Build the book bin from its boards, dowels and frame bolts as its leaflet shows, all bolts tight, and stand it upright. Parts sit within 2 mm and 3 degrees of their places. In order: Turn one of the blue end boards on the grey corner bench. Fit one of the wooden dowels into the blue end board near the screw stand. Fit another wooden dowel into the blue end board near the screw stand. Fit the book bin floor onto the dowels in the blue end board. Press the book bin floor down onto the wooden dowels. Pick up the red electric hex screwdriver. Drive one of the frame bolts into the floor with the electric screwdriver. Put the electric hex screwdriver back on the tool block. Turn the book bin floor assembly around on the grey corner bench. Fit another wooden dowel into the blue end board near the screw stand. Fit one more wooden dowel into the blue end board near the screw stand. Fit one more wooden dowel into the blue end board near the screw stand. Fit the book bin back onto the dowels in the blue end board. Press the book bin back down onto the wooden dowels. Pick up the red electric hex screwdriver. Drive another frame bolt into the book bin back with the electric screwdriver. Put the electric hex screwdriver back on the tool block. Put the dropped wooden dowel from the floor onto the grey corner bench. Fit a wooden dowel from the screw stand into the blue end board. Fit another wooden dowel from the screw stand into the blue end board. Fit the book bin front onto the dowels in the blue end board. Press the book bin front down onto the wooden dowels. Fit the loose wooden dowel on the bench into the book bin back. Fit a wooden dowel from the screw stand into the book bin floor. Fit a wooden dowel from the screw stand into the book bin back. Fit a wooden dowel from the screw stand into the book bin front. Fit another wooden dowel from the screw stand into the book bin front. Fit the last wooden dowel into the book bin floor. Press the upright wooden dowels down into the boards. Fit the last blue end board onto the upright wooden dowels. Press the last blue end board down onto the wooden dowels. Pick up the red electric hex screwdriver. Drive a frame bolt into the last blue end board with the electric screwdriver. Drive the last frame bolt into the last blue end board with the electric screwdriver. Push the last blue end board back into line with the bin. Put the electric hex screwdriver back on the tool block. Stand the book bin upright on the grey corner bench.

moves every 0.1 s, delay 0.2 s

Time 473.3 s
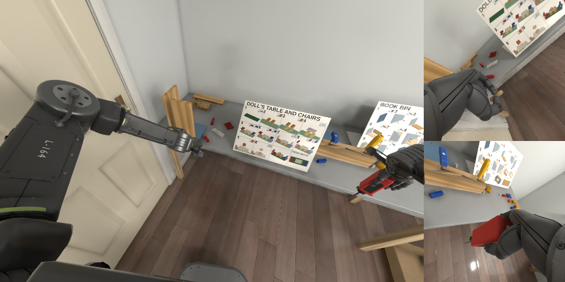C547 R652630319492599493595510531038t513522603i522573606m503572608r490554602l477558592e629564240 L484643362499600499463499407000t515470591i516455591m505463554r491464548l482466544e426548314

R498485499e499487503 L499487499e503488500
R499491499 L499492499e503493501
hold
hold
hold
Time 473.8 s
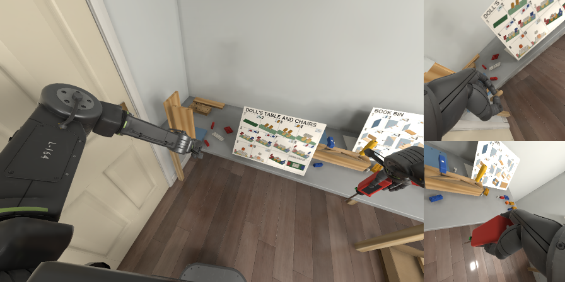C547 R652632319492599493595510531038t513522603i522573606m503572608r490554602l477558592e629565241 L484645362499600499463499407000t515470591i516455591m505463554r491464548l482466544e426549314

hold
B501500499
B505501498
B511503495
B518505492
B523506490
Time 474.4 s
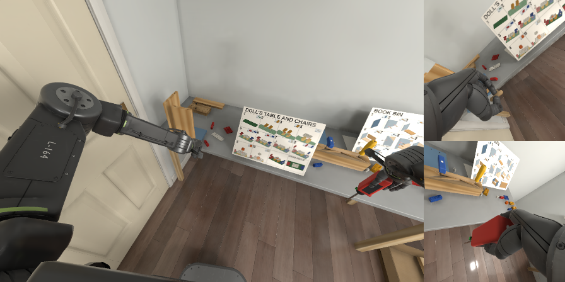C547 R652632319492599493595509531038t513522603i522573606m503572608r490554602l477558592e629564241 L484644363499600500463499407000t515470591i516455591m505463554r491464548l482466544e426549315

B529507488
B534508486
B538509483
Lt499496498 B542510481
B547511480
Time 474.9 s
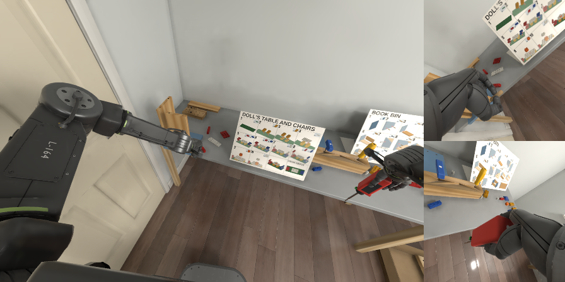C547 R652632319492599493595510531038t513522603i522573606m503572608r490554602l477558592e629565241 L484644363499600499463499407000t515470591i516455591m505463554r491464548l482466544e426549315

B550511478
B552512477
B555513476
B557513476
B557513475
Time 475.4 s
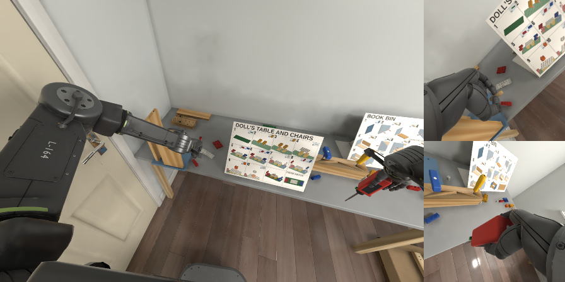C547 R652632319492599493595509531038t513522603i522573606m503572608r490554602l477558592e629565243 L484644363499600499463499407000t514470590i516455591m505463554r491464548l482466544e427549318

B557513475
B557513475
B556513476
B555513476
B552512477
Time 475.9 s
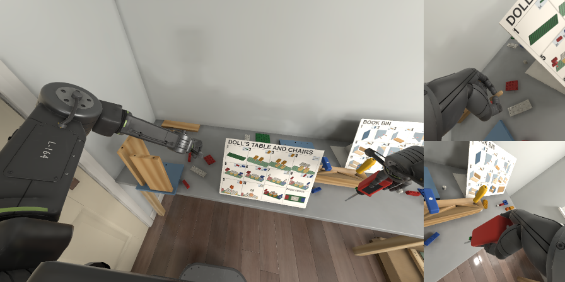C547 R652632319492599493595510531038t513522603i522573606m503572608r490554602l477558592e629564242 L484644362499600499463499407000t514470590i516454591m505463554r491464548l482466544e427549318

B549511478
B546511480
B543510482
R498497498 B538509484
B533508485
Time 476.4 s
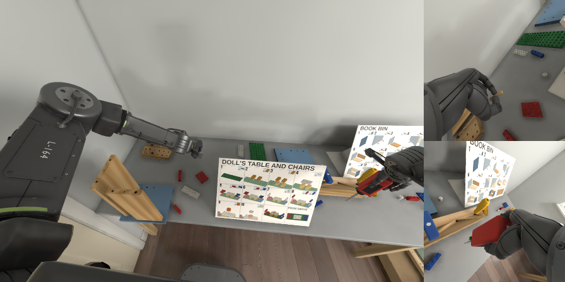C547 R652632318492599493595510531038t513522603i522573606m503572608r490554602l477558592e629564240 L484644362499600499463499407000t514470590i516454591m505463554r491464548l482466544e426549314

B528507488
B522505490
B516504493
B511503495
hold
